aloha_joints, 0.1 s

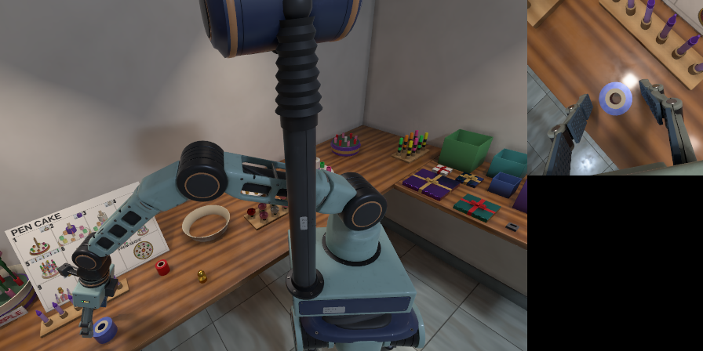R joints -103 59 -10 69 13 29 -5, -63 733 88, -3 41 -91, 100 9 1, 76. Torso joints 375. Base. Camera -466 166 773, 84 7 -53, 2 -99 -11
[-1.806, 1.030, -0.177, 1.198, 0.221, 0.507, -0.092, 0.55, 0.375, 0.000, 0.000, 0.000]

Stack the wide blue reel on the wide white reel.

[-1.805, 1.035, -0.175, 1.201, 0.222, 0.499, -0.092, 0.55, 0.375, 0.000, 0.000, 0.000]
